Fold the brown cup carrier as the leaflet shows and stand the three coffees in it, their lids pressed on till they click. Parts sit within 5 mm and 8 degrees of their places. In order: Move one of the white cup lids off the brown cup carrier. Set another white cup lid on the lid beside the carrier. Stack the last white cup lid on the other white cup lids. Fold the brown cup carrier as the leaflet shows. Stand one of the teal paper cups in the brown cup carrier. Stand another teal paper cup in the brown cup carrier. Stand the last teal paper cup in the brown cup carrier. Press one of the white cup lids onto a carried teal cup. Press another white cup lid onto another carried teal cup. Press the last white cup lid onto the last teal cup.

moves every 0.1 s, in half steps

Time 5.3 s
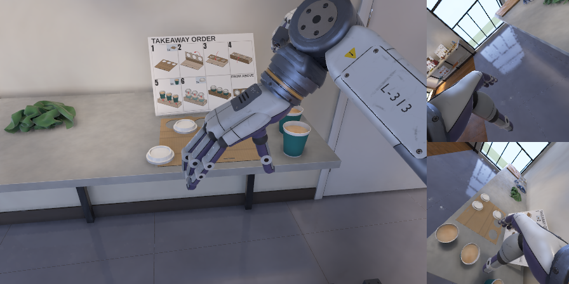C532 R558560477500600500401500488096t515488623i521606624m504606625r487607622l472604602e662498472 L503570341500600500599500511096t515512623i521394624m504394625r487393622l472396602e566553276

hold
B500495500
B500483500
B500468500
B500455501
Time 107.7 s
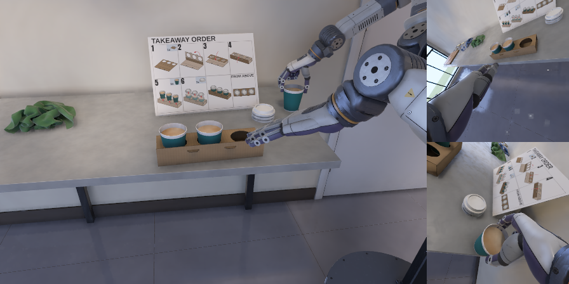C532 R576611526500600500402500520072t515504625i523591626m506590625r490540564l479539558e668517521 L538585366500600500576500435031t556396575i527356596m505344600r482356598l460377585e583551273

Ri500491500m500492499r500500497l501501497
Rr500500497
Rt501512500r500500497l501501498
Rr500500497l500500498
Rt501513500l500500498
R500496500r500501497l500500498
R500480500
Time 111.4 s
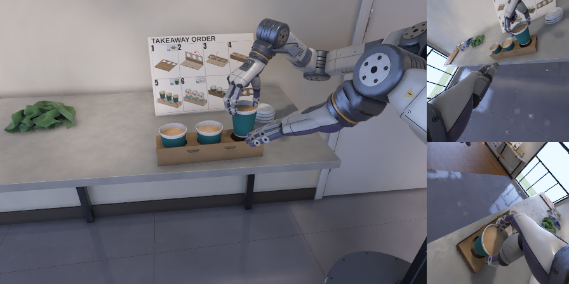C532 R519596451500600499418500442071t515504625i524590625m506589625r490543556l478541551e592585516 L538585366500600500576500435031t556396575i527356596m505344600r482356598l460377585e583551273

R500514500
R500530500
R500540500
R500540500
R500540500
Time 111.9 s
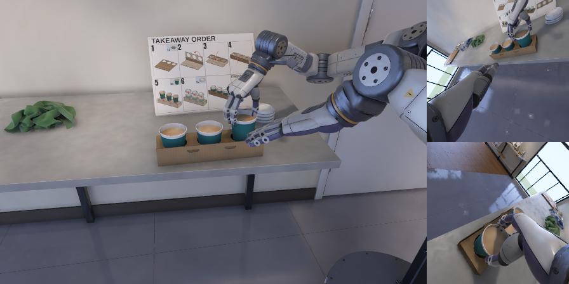C532 R519604451500600499418500442071t515504625i524590625m506589625r490543556l478541551e594588516 L538585366500600500576500435031t556396575i527356596m505344600r482356598l460377585e583551273

R500538500
R500528500
R500518500
R500508500
hold
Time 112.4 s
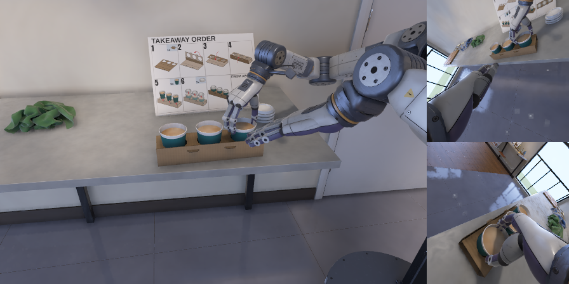C532 R519611451500600499418499442071t515504625i524590625m506589625r490543556l478541551e597591516 L538585366500600500576500435031t556396575i527356596m505344600r482356598l460377585e583551273

hold
R500500500t500509500i499495500m500495500
Rt500503500i500498500m500498500
Rt500499500i500501500m500501500
Rt500497500i500503500m500503500
Rt500496500i500505500m500505500
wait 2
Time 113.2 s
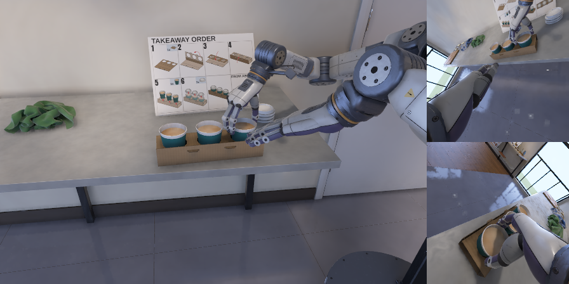C532 R519611451500600499418499442081t515499625i524595625m506594625r490543556l478541551e597591516 L538585366500600500576500435031t556396575i527356596m505344600r482356598l460377585e583551273

Ri500502500m500502500r500499502l500499502
Rr500498506l500498505
Rt500499500r500499504l500499504
R500496500r500497504
R500476500r500498504l500500502
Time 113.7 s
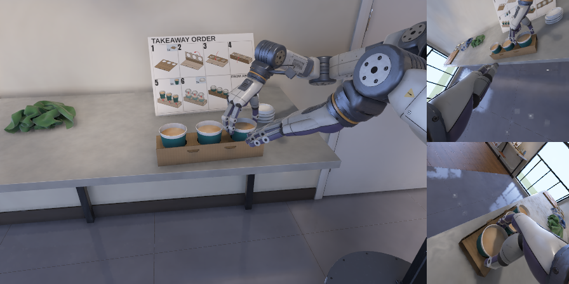C532 R519611451500600499418500442084t515498625i524597625m506596625r490541561l478540555e597590516 L538585366500600500576500435031t556396575i527356596m505344600r482356598l460377585e583551273

R502454504
R511444523500506500500
R522448547500512500500r500500502l501500502
R534468570500518500500r500501502
R540490587501524499500
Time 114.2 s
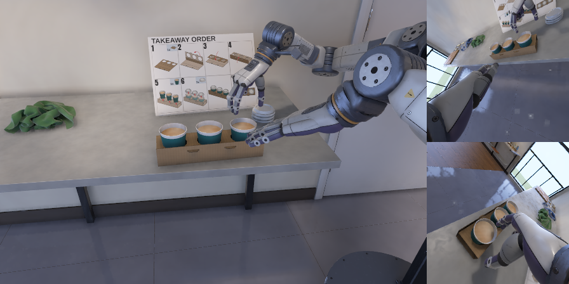C532 R523599460499600499414499449084t515497625i524597625m506596625r490540565l479540558e601584522 L538585366500600500576500435031t556396575i527356596m505344600r482356598l460377585e583551273

R543502595501526499500l500499501
R543502595500526500500
R540502581500522500500
R534500570500520500500
R531502568500518500500e575324519
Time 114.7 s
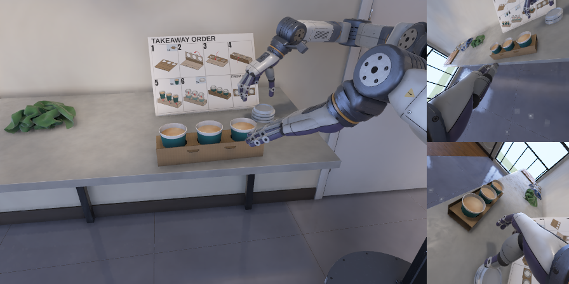C532 R534600484500600500404500471084t515497625i524597625m506596625r490540566l478539559e626560535 L538585366500600500576500435031t556396575i527356596m505344600r482356598l460377585e583551273

R535504575500518500500e563312495
R539512586500520500500e558344480
R536536580500518500500
R529558566500512500500
R520558547
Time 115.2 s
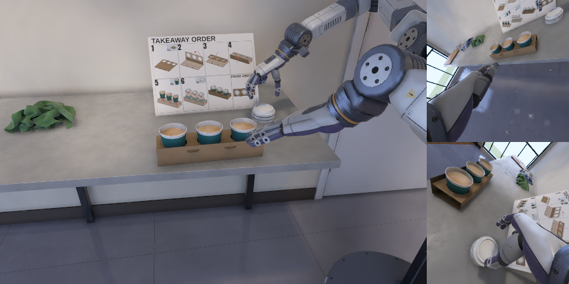C532 R543608504500600500401500484084t515497625i524597625m506596625r490540566l478539559e638528532 L538585366500600500576500435031t556396575i527356596m505344600r482356598l460377585e583551273

R513546528500502500500
R508526512
hold
hold
R497502500
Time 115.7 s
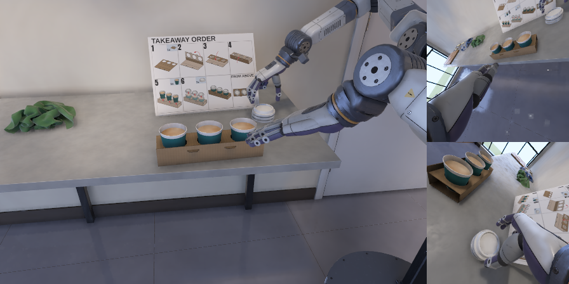C532 R544613506500600500401500485084t515497625i524597625m506596625r490540566l478539559e639528532 L538585366500600500576500435031t556396575i527356596m505344600r482356598l460377585e583551273

R497514500
R499528501
R499536501
R497534500
R500520500
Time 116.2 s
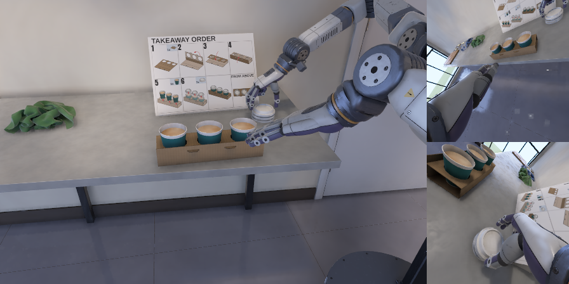C532 R544620506500600500401500485084t515497625i524597625m506596625r490540566l478539559e637532534 L538585366500600500576500435031t556396575i527356596m505344600r482356598l460377585e583551273

R500506500
hold
hold
Rt500505500i500494500m500494500
R500500500t500511500i500488500m500488500
Rt500511500i500488500m500488500
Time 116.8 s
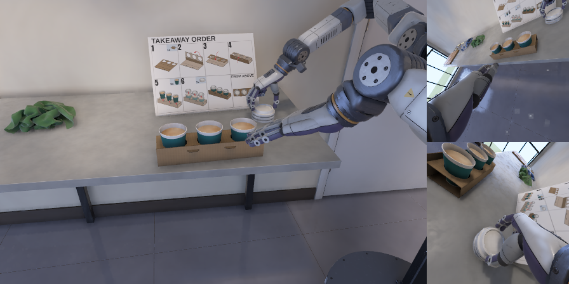C532 R544620506500600500401500485072t515503625i524590625m506590625r490540566l478539559e636533534 L538585366500600500576500435031t556396575i527356596m505344600r482356598l460377585e583551273

Rt500510500i500495500m500495500
Rt500501500i499499500m500499500
Rt500506500i499497500m500497499r500500498l501501499
Rt500512500i499493500m500494499r500500497l501500497
Rt501514500m500493499r500500497l501500497
Rt501515499i500492500m500492499r500500497l501500497
Rr500500497
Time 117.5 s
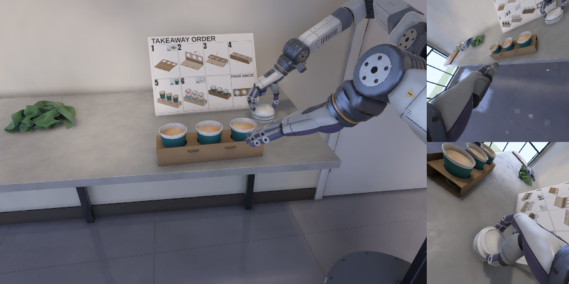C532 R544620506500600500401500485064t515506625i524586625m506585625r490540563l479539556e636533534 L538585366500600500576500435031t556396575i527356596m505344600r482356598l460377585e583551273

Rr500500497l500500498
Rr500500497l500500498
hold
R500496500r500501497l500501498
R500476500
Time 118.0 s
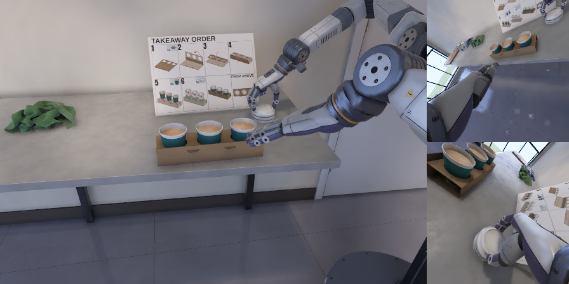C532 R544620506500600500401500485064t515506624i524586625m507585625r490540559l479540553e636533534 L538585366500600500576500435031t556396575i527356596m505344600r482356598l460377585e583551273

R497450497
R484430485r499501499l500501499
R470420473
R457420464
R451424459r500501499l500501499
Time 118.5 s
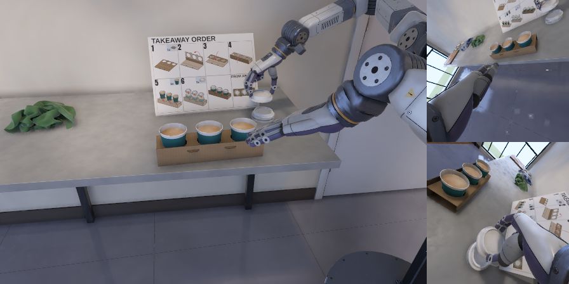C532 R538602501499600500401500485064t515506624i524586625m507585625r490541557l478541551e637532534 L538585366500600500576500435031t556396575i527356596m505344600r482356598l460377585e583551273

R452446460499498499500
R456466466
R460482470500500500500e432670492
R453490463e411654471
R441496449
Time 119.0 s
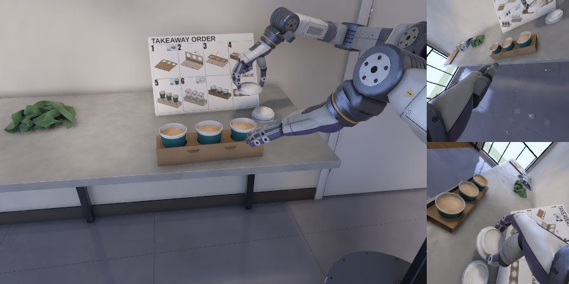C532 R526593492500600499401500485064t515506624i524586625m507585625r490542556l478542551e621568533 L538585367500600500576500435031t556396575i527356596m505344600r482356598l460377585e583551273

R434502441501496499500
R432502441
R435502444501498501500
R436502445501498501500
R436502445501496501500
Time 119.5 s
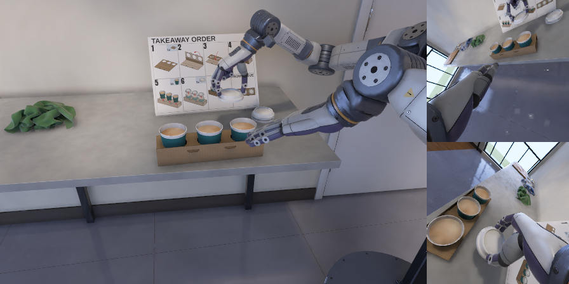C532 R509594477500600500402500482064t515506624i524586625m507585625r490542556l478542551e596582520 L538585366500600500576500435031t556396575i527356596m505344600r482356598l460377585e583551273

R435502444
R435502444499498501500
R436502445499498501500
R436502448
R433502446501498501500
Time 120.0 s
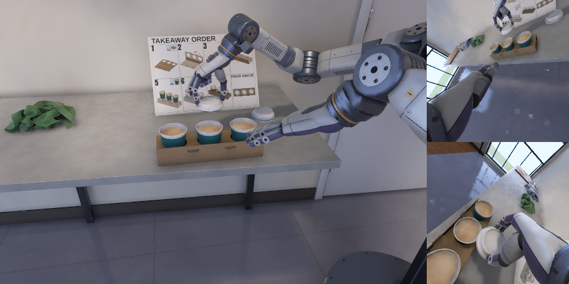C532 R491594462500600499402500480064t515506624i524586625m507585625r490542556l478542551e578584505 L538585366500600500576500435031t556396575i527356596m505344600r482356598l460377585e583551273

R435502444
R436502445500498500500
R438502447499496501500
R438502447
R444502452501498501500
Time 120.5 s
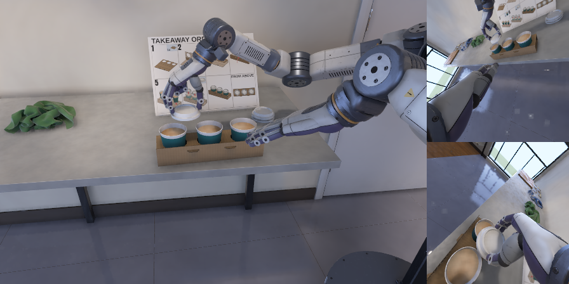C532 R474595447501600499403500477064t515506624i524586625m507585625r490542556l478542551e564580488 L538585366500600500576500435031t556396575i527356596m505344600r482356598l460377585e583551273

R452502460
R470500476
hold
hold
R501502501499500501500
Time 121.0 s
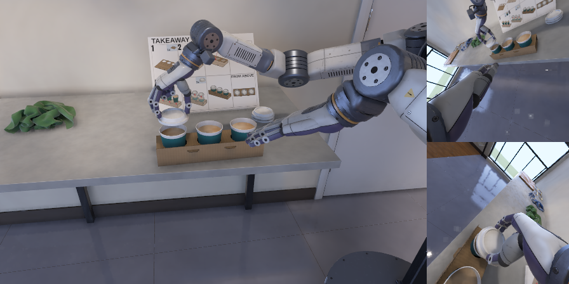C532 R468595442500600500403500477064t515506624i524586625m507585625r490542556l478542551e560577481 L538585366500600500576500435031t556396575i527356596m505344600r482356598l460377585e583551273

hold
hold
R497518500
R494536500
R494540500
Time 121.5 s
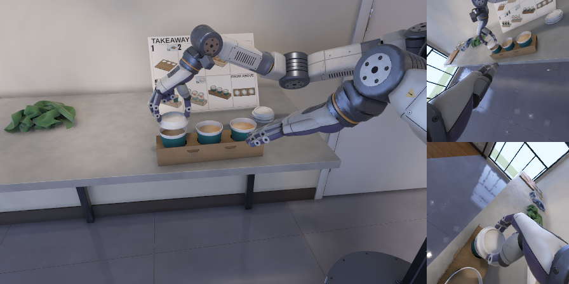C532 R467599442500600500403500477064t515506624i524586625m507585625r490542556l478542551e560579481 L538585366500600500576500435031t556396575i527356596m505344600r482356598l460377585e583551273

R496532499
R499528499
R500522500
R501524501
R500528500
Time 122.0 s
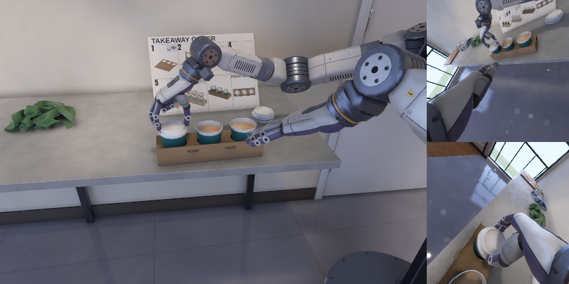C532 R467605442499600500403499477064t515506624i524586625m507585625r490542556l478542551e562582481 L538585366500600500576500435031t556396575i527356596m505344600r482356598l460377585e583551273

R500536500
R500544500
R500544503
hold
hold
R501532501
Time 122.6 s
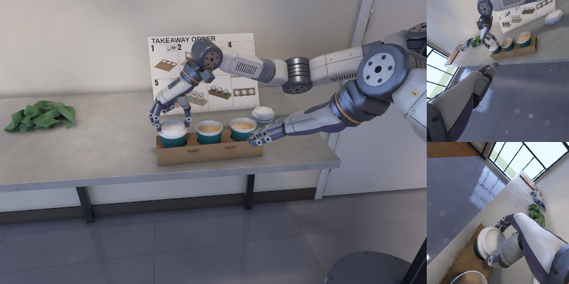C532 R467606441498600499403498477065t514505624i524585625m506584624r490542556l478542551e562583480 L539585366500600500576500435031t556396575i527356596m505344600r482356598l460377585e583551273

R501524501
R499516501
R500508500
R500500500
R500494500
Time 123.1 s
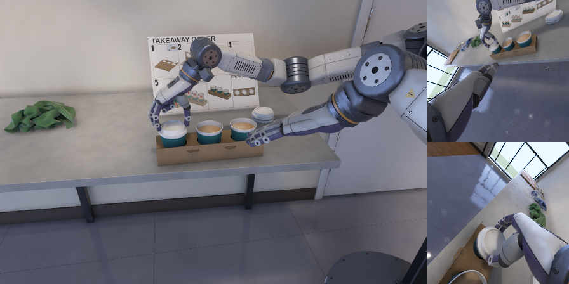C532 R467605442500600500403500477065t515506624i524585625m506585625r490542556l478542551e561582480 L538585366500600500576500435031t556396575i527356596m505344600r482356598l460377585e583551273

R500486500
R500480500
R500482500
hold
hold
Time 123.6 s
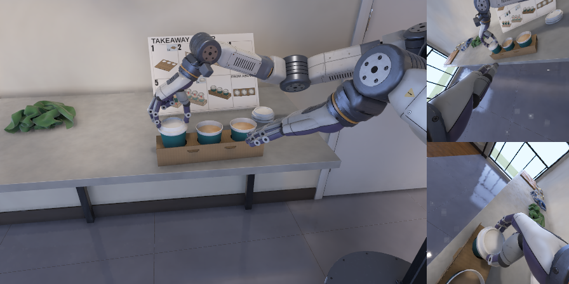C532 R466602442500600500403500477064t515506624i524585625m506585625r490542556l478542551e561581480 L538585366500600500576500435031t556396575i527356596m505344600r482356598l460377585e583551273

hold
R501504499
R501510499
R501514501
R501514501t500515500i499492500r500501500
R500508500
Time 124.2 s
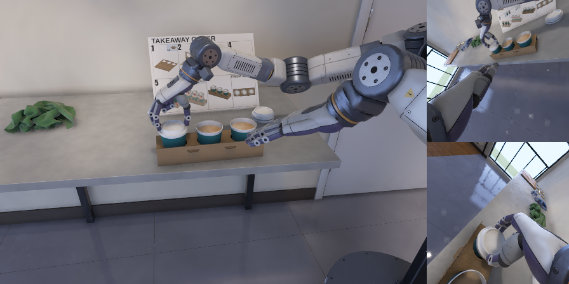C532 R467605442500600500403500477065t515506624i524585625m506585625r490542556l478542551e561582480 L538585366500600500576500435031t556396575i527356596m505344600r482356598l460377585e583551273

R500504500
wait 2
Rt500508500i500497500m500497500
Rt500501500i500501500m500500501
Rt500498500i500502500m500502500
Rt500496500i500504500m500504500
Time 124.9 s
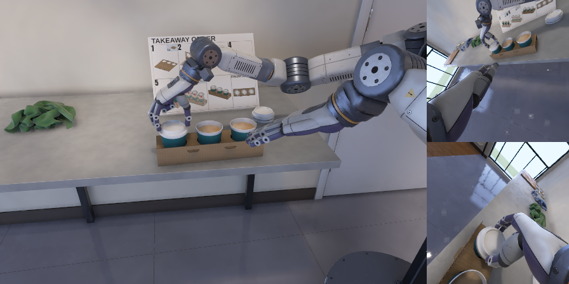C532 R467605442500600500403500477068t515503624i524587626m507586625r490543556l478542551e562582480 L538585366500600500576500435031t556396575i527356596m505344600r482356598l460377585e583551273

Rt500491500i500510500m500512500r500499502l500499501
Rm500513500r500500504l501497503
Rt500497500m500512500r500499503l500499504
Rt500501500i499501500m500502500r500498506l500499503
Rt500502500m500498500r500498505l501499505
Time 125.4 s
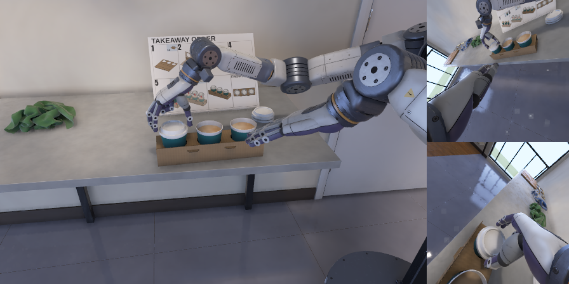C532 R467605442500600500403500477086t515496624i524596626m507599625r490541562l478540555e562582480 L538585366500600500576500435031t556396575i527356596m505344600r482356598l460377585e583551273

Rr500499505
R500486500m500498500r500500502l501500504e497488506
R501460501r500500502
R518448516r500500501
R548458540500502500500
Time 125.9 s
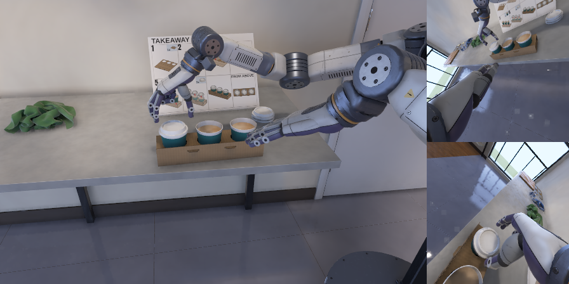C532 R469598444500600500403500477084t515497624i523596626m507597625r490540566l479539560e561579482 L538585366500600500576500435031t556396575i527356596m505344600r482356598l460377585e583551273

R574478561
R585492570500502500500
R588500573499504499500
R586502572
R586502572500502497500
